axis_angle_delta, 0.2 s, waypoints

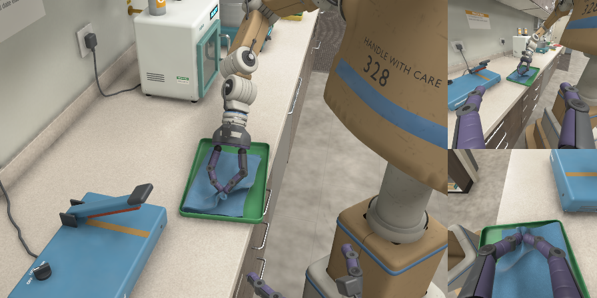R 297 -259 61, 47 53 -71, 71 -70 -4, 0, tips 0 -7 145, 0 8 145. L 377 115 241, -23 -95 -20, -97 22 7, 126, tips 0 75 146, 0 -74 147. Camera 671 411 765, -39 -69 -61, -87 49 0

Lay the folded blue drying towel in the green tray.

right position: -0.3 0.8 -0.9; rotation: -0.48 0.64 -0.61 0.1; gripper: 0.0; thumb: 0.0 2.7 -1.7; index: 0.0 -3.5 -2.5
left position: 0.0 0.0 0.0; rotation: -0.99 -0.11 0.09 0.1
